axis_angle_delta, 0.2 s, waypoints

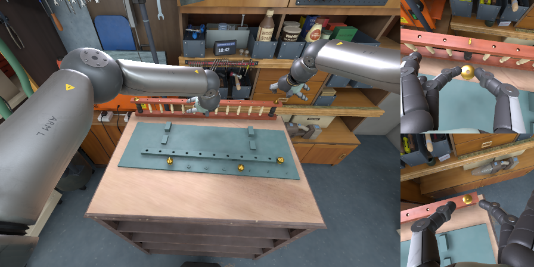R 824 -337 189, 60 -13 -79, -18 -98 2, 40, tips 0 -29 145, 23 102 129, 0 28 147, -23 101 131. L 769 10 137, 70 5 -71, 7 -100 0, 21, tips 0 22 145, 23 -82 143, 0 -17 147, -23 -82 143. Base. Head 3 48. Camera 137 3 648, 67 3 -74, 5 -100 0

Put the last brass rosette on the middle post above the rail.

right position: 0.0 0.0 0.0; gripper: 4.1; thumb: 0.0 0.0 0.0; index: 0.0 0.0 0.0; middle: 0.0 0.0 0.0; ring: 0.0 0.2 -0.2
left position: 4.7 0.1 0.8; rotation: 0.04 -0.22 0.98 2.0; gripper: 0.6; thumb: 0.0 -0.9 -0.3; index: 0.0 0.3 0.1; middle: 0.0 1.3 -0.5; ring: 0.0 0.3 0.1
base: 0.0 0.0 0.0
